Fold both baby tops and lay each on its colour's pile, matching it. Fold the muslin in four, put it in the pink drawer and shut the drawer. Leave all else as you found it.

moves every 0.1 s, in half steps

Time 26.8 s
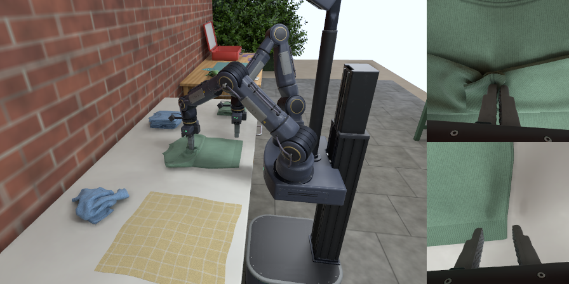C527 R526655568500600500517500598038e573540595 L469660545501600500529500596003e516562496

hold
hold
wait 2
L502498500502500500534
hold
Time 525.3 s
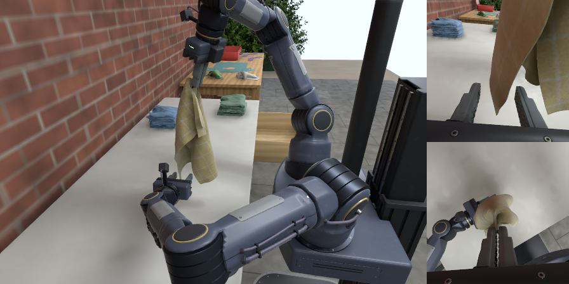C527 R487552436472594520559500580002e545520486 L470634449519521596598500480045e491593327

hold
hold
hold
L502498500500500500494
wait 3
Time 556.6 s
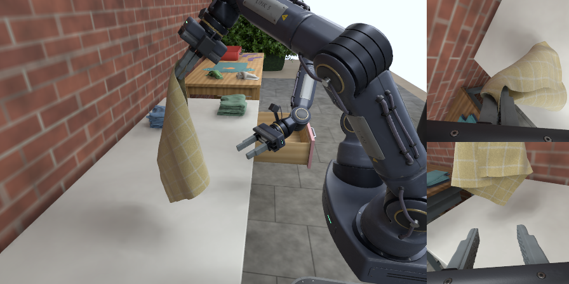C527 R520611445414531459457500590050e595545526 L475542423435576496573564524002e556524365

R497504496500506500500 L493496504484528503500
R497504496500506500500 L493496504484526503500
R497504496500506500500 L492496502484524503500
L494498501488514502500
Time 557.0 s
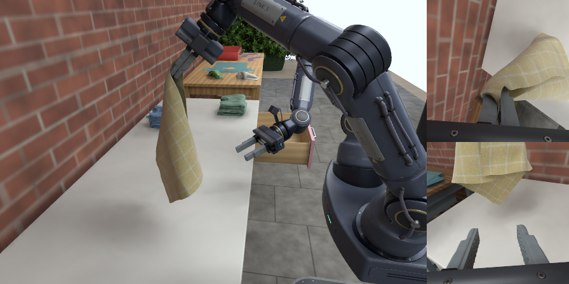C527 R519612445413531462460500592050e591546525 L473542424434575499575566503002e555524364

hold
hold
hold
R500498498500502500500 L498498498492512502500
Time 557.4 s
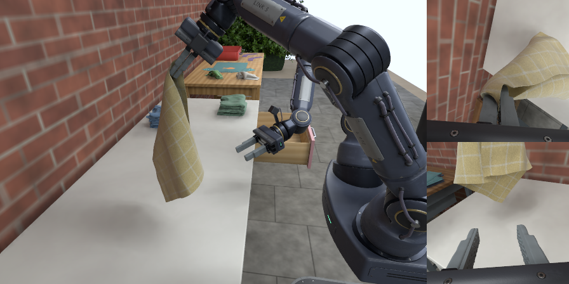C527 R519612445413531462461500592050e591546525 L473542424433574499574567501002e555524365

R497500496500506502500 L492498502484522503500
R495502495500506502500 L491498504482524504500
R493504495500506500500 L491496504483526506500
R493502495500508500500 L491496504483526506500
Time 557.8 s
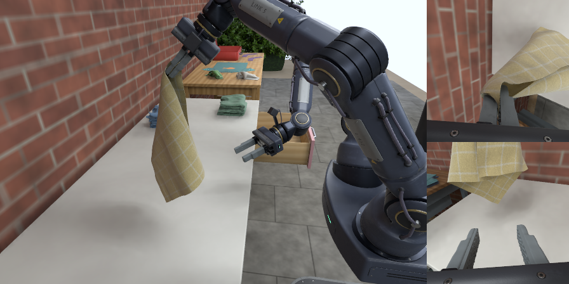C527 R517613444411531466465500594050e587547524 L470542425431573502571568479002e555525364

R495502495502508500500 L491496504481526506500
R495504495502508500500 L491498504481524506500
R493504495500508500500 L491498504481524506500
R493504493498506500500 L491498504481524506500
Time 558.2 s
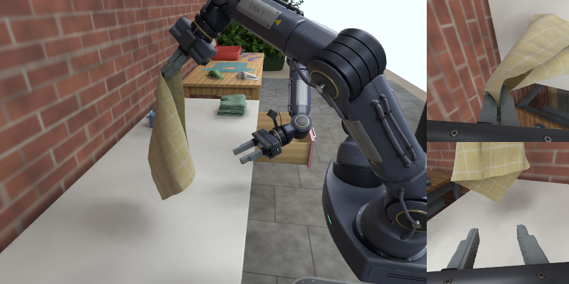C527 R516614443409531472470500595050e582548521 L468541427429570505562565457002e554526364

R495502495500506500500 L491496504483524506500
R495502495500508500500 L491496504481524506500
R494502493500508500500 L491496504479524506500
R493504495500508500500 L491496504479524506500
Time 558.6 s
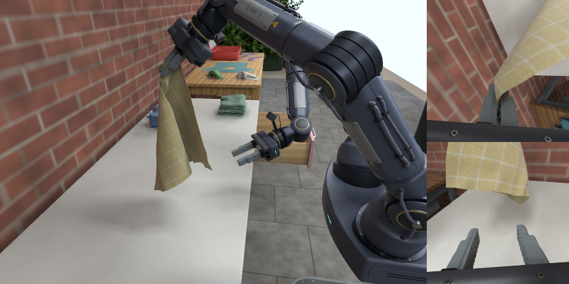C527 R514615442408531476475500597050e577550518 L465541428427568507550560437002e553526364

R495504495500506500500 L493496504481522508500e489508496
R494504493500506500500 L493496504481524508500
R494502493500508502500 L491498504481524506500
R494502493500508500500 L491498504481522506500
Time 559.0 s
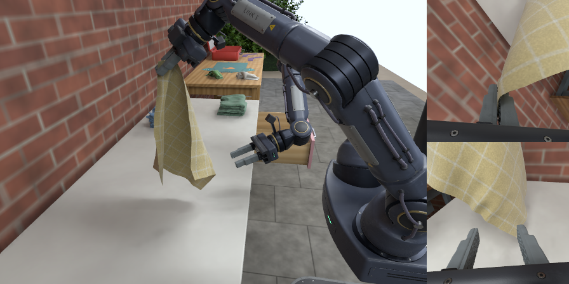C527 R513616441407531481480500598050e572552516 L463541429426566510537553423002e551528364

R494504493500508500500 L491498506479522508500
R494502493500506500500 L493496506479522508500
R494504493500506500500 L491496504479524508500
R494502493500508500500 L491496504481522508500
